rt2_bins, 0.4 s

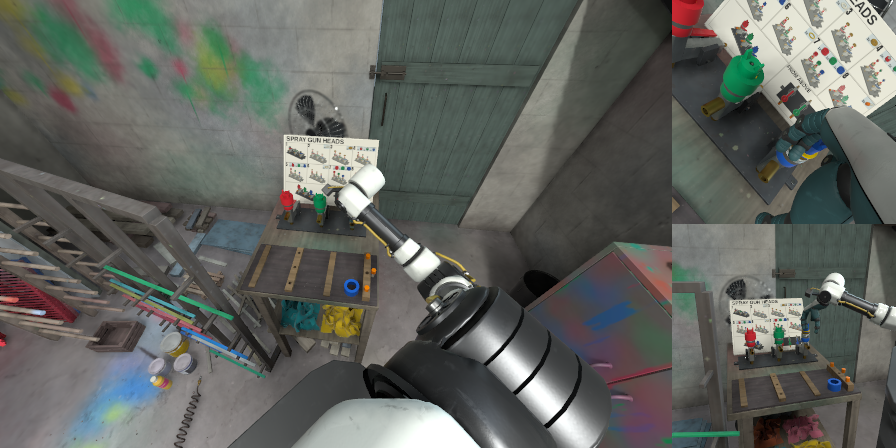R 479 -469 997, 0 0 -100, 87 -49 0, 59, tips 15 10 124, 24 84 125, 6 83 125, -10 40 66, -21 39 60. Base. Head -40 45. Camera 55 -57 1538, 54 -45 -71, -64 -77 0

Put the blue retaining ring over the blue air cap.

0 110 141 112 128 128 131 130 128 133 128 128 125 128 128 126 128 128 129 128 128 128 128 128 128 128 128 128
